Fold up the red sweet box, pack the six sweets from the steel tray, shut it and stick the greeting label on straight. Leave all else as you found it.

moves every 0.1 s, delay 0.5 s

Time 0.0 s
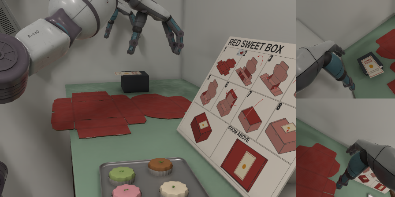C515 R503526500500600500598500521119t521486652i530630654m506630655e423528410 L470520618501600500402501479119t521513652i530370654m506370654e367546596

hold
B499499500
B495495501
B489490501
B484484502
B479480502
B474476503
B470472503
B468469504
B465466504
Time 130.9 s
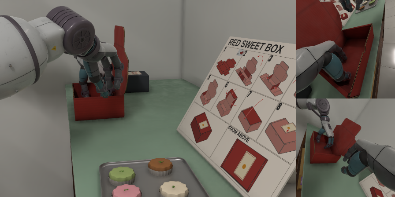C515 R471549468516592535536461585023t521536653i530579655m506579654e377533351 L451574533500600500414501551052t521478653i530405654m506407654e318532553

R504506533
R500505522
hold
R501502502500500499500
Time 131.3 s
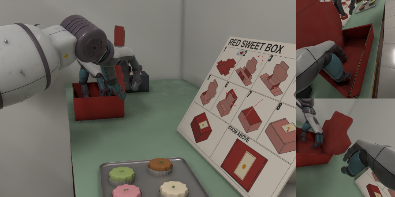C515 R484551472520591537545458578023t521536653i530579655m506579654e378535358 L451574533500600500414500551052t521478653i530405654m506407654e318532553

hold
hold
R488502503i500500499
R475503505
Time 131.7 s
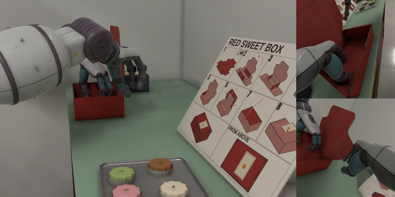C515 R485552482521591536547458578023t521536653i530579655m506579654e381535368 L451574533500600500414500551052t521478653i530405654m506407654e318532553

R469504506
R471502508
R472502513
R474502518500499500500
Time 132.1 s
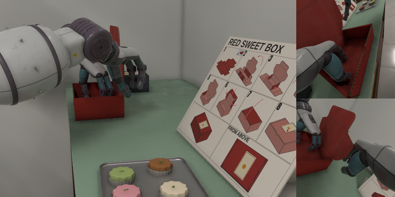C515 R485552482522591536547458578023t521536653i530579655m506579654e381535368 L451574533500600500414500551052t521478653i530405654m506407654e318532553

R479501521500494500500i501501501
R486501523500489500500e510496506
R496502523499485500500i501502501 Lt501497500i500501500
R503503522499482501500
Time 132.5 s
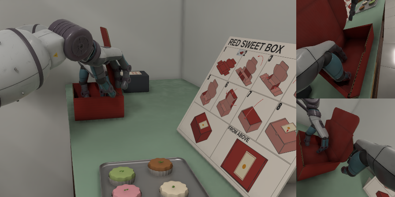C515 R472553484522591536547458577023t521536653i529579654m506579654e374540366 L451574533500600500414500551052t521479653i530405654m506407654e318532553

R510502520499481501500m500502501
R513503519499482501500
R514502518500485501500i500499500m500503501
R514501516500489501500
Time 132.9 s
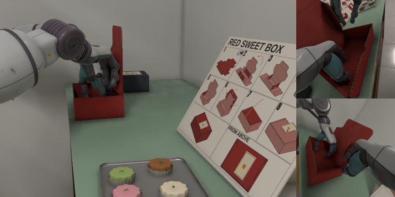C515 R464552492519590539539457581022t521536653i530579655m505578654e372541368 L451574533500600500414500551052t521478653i530405654m505407654e318532553

R510501510500494501500m500503501
Rm500504501
hold
hold
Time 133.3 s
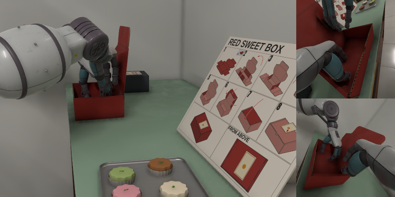C515 R466553501508591541517458589022t521536654i530580655m506578654e385533372 L451574533500600500414500551052t521478653i530405654m506407654e318532553

Rm500502500
R502502502
hold
hold
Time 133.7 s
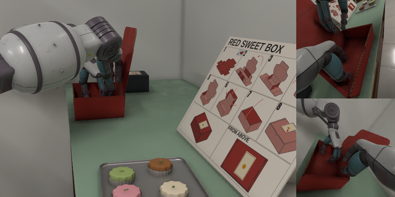C515 R469552504505591542510458590023t521536654i530579655m506579655e390529378 L451574533500600500414500551052t521478653i530405654m506407654e318532553

hold
R501502500
R498502498500502500500
R494502495500504500500
R489503491499507500500
R485502488499509500500m499499501
R478501485500512501500m499499500
R474499482501514500500
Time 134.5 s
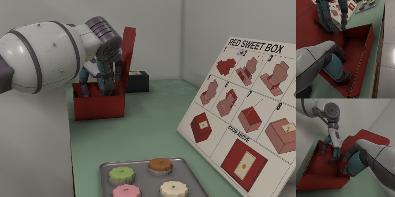C515 R469552504505591542510458590023t521536654i530579655m506580654e390529378 L451574533500600500414500551052t521478653i530405654m506407654e318532553

R469497479500515500500
R468495479500515500500m500499500
R479497487500509500500
hold
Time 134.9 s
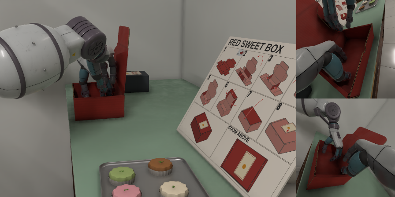C515 R463552499510591540520458589023t521536654i530579655m506581655e385533371 L451574533500600500414500551052t521478653i530405654m506407654e318532553

hold
R502503502499500501500 Lt500497500
Li500502500
hold
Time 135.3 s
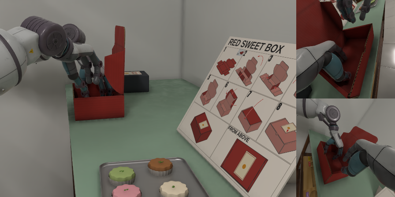C515 R450550490518590539539457582023t521536654i530579655m505580655e368542361 L451574533500600500414500551052t521478653i530405654m506407654e318532553

hold
hold
hold
R502501501
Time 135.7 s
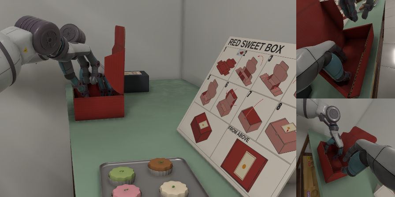C515 R449550489518591538540458582023t521536654i530579655m505579655e365543360 L451574533500600500414500551052t521478653i530405654m506407654e318532553

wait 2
R502502501
hold
Rt500498500i500503500m501503500 L498510500t500498500
Rt500494500i500507500m501506500 L498502500t501500500i500500501m500498500
Rt500491500i500509500m500509500 L499493500t500502500i500499500m500496500
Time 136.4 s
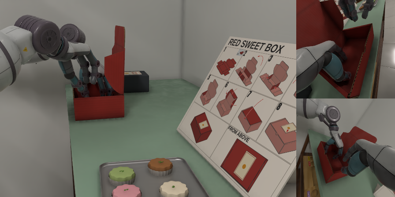C515 R449550489518591538540458582023t521536654i530579655m505579655e366543361 L451574533500600500414500551052t521478653i530405654m506407654e318532553

Rt500490500i500510500m500510500 L499482500t500504500i500499500
Rt500489500i500511500m500511500 L499472501t500496500i500503500m500504500
Rt500489500i500511500m500511500 L498468502500501500500t500492500i500507500m500509500
R499503501t500489500i500511500m500511500 L497468507498503498500t500488500i500510500m500512500
R501503504498499501500t500489500i500511500m500511500 L494470515497505497500t500489500i500511500m500511500
R502504510495498502500t500490500i500509500m500509500 L489477524495507495500t500491500i500510500m500504500
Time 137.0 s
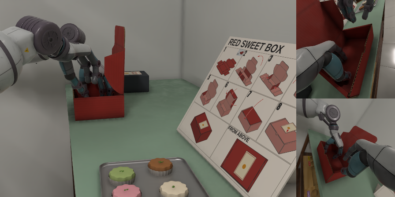C515 R450550490518591537540458582034t521531654i530585655m506585655e366543361 L450573533500600500414500551053t521478653i530404655m505405654e318532554

R503503517491497503500 L486483532493510493500t500498500i500504500m500504500
R503505523488495505500 L484490538492511491500t500498500i500503500m500503500
R505505528486494506500 L486492542491510490500t500497499i500503499
R505507531484493506500 L489496544491506491500t500501500i500501500m500501500e486499505
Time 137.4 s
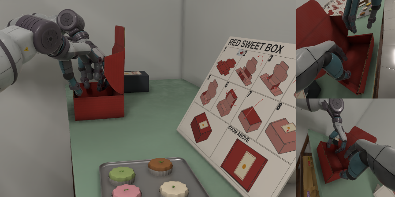C515 R450550490518591538540458582062t521517654i530599655m506599655e366543361 L450559534502600499415502553040t521472653i530411654m505412654e319529558

R505508531484493506500 L495498547491500491500t500499500
R505513526487495506500e534473531 L503502546492495491500t500493498i500504499m500502499
R504521519490496505500e526478521 L511504544494491492500t500500501i500501500m500501500
R503529511493497503500 L521505536495490494500t500499500
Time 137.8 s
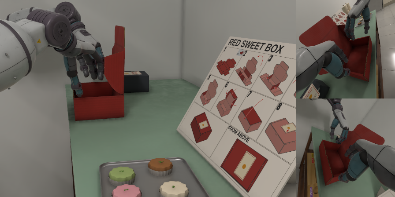C515 R451551496513595528537470588080t521508654i530608655m506608655e375540368 L445550546512599491424515563025t521465653i530419654m505419654e312525565

R500537506 L531506526497490496500t500496499i500502500m500502500
R500537502499500500500 L536506512499492498500t500501500i500499500m500499500
R500533500 L535505499501494500500
R500527499 L530505485501496500500
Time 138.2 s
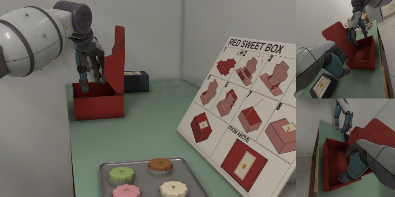C515 R452555508502600507530493595081t521507654i530608655m506608655e390530385 L443548566526594478429534561020t522462652i530421654m506421654e307525566

R499522499 L522505475
R499516499 L513504475501499500500
Ri499501500 L506503487
hold
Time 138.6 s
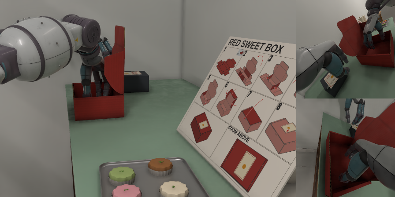C515 R453569511499600499527501596081t521507654i530608655m506608655e391528390 L455549577535590476424543549016t522459652i530423654m506422654e316525563

Rt501500500i499501500
Li500500501
Ri500502500m501502501
R499515498t502501500 L503500501
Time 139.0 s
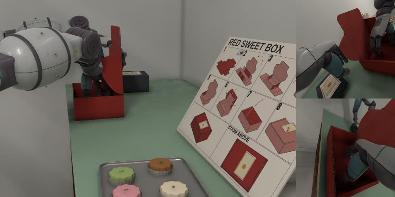C515 R453575511500600501528499596080t521507653i530607655m506607654e389529390 L465551569536591478422542547021t521463653i530421654m505420654e323525559

Ri500502500m501503501 L504500502
hold
Rt502501500i499503500 L503500501
hold
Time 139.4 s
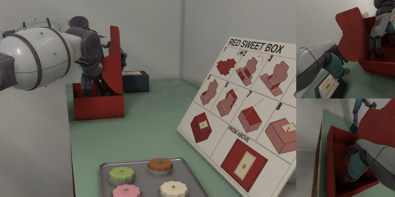C515 R453575511500600501528499596080t520507653i530607655m505607654e389530390 L465551568536591478422542547022t521463653i530421655m505420654e323526559

hold
Rm501503501 L491501494
Rt503501501 L480501487
L475502482i500500499
Ri500503499 L477501480
L481501477
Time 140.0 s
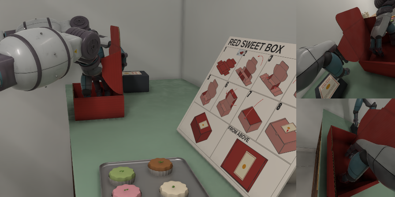C515 R453575511500600501528499596080t521507653i530608655m506608654e389530390 L466551569536591478422542547022t521463653i530421655m505420654e323526559

L485501475
Rt504502500i500499500m500504501 L492501474500505499500
Ri500498501 L499501476500511499500
Ri500497501m499504502 L508501480500515500500
